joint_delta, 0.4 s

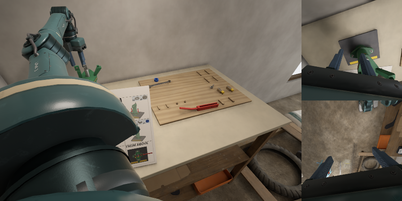R joints -4 119 19 109 122 -93 26, 357 -382 368, 0 0 -100, 0 100 0, 110. L joints 60 88 -36 24 -113 99 -21, 179 819 229, 0 0 -100, 71 -70 0, 46. Torso joints 419. Base. Head 54 40. Camera 79 69 557, 45 62 -64, 81 -58 0

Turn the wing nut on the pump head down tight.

R499500500499500500500500 L529501427549548503555501 B500500500 E500500
